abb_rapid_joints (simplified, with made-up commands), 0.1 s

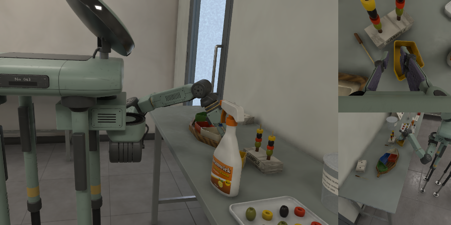R joints -91 93 61 126 75 75 -9, 655 98 1019, 52 -30 -80, -51 -86 0, 28. Torso joints 618. Base. Camera 230 -892 1416, 15 95 -27, 99 -14 5
MoveAbsJ [-90.5,93.0,60.7,125.6,75.2,75.1,-9.0], v10, fine, tool0;
g_MoveTo 28.0;
Set_torso [617.6];
Set_base [0.0,0.0,0.0];

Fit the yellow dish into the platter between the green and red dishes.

MoveAbsJ [-90.6,92.7,61.1,126.0,75.7,74.8,-9.0], v20, fine, tool0;
